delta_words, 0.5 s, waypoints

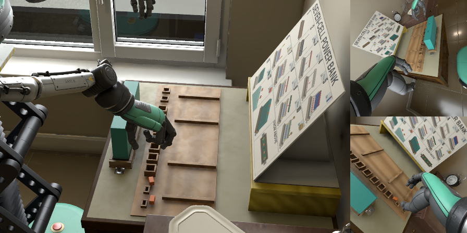R -57 783 906, 0 100 -1, 99 0 17, 49, tips 15 15 124, 24 79 125, 7 79 125, -10 40 66, -22 40 59. L -103 691 1402, 0 100 1, -54 -1 84, 32, tips 15 -23 124, 24 -70 126, 6 -70 126, -10 -40 66, -22 -39 59. Base. Camera 1714, 0 61 79, 100 0 0

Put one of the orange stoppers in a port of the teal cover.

R right 3 down 108 near 6 ccw 1 open 1t499499500m500500500r500500500l500500500 L down 1 away 1 tipaway 0 close 1t500500500i500499500m500500500r500500499l500500500 B500500500
